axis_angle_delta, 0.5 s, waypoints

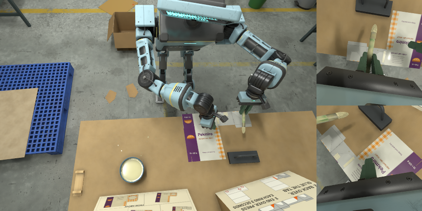R 658 92 847, 26 46 -85, 88 -48 1, 0. L 602 243 902, 30 3 -95, -7 -100 -6, 14. Base. Camera 918 -244 1679, -43 6 -90, 6 100 4

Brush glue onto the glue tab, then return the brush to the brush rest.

right position: 0.0 0.0 0.0; rotation: -0.23 0.94 0.26 0.2
left position: 6.6 4.9 1.5; rotation: 0.08 -0.38 0.92 18.1; gripper: 0.0
base: 0.0 0.0 0.0
